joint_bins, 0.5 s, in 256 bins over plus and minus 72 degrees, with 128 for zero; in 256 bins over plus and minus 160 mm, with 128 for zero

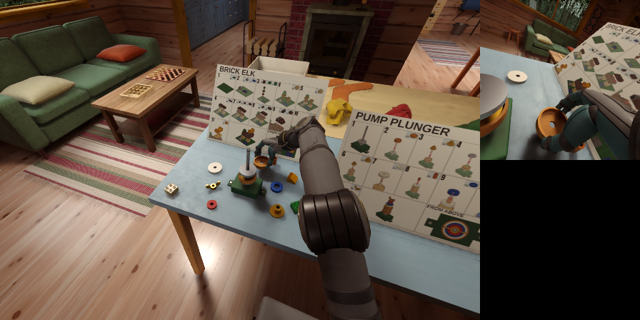R joints -43 43 -35 69 65 59 -49, 539 314 829, -23 21 -95, 67 74 0, 50, tips 13 8 105, 20 71 106, 5 70 105. Torso joints 365. Base. Head 22 44. Camera 16 190 1341, 67 27 -69, 37 -93 0

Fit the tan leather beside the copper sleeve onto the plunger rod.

111 109 113 124 113 140 154 110 128 128 128 128 128 128 128 128 128 129 128 128 128 128 128
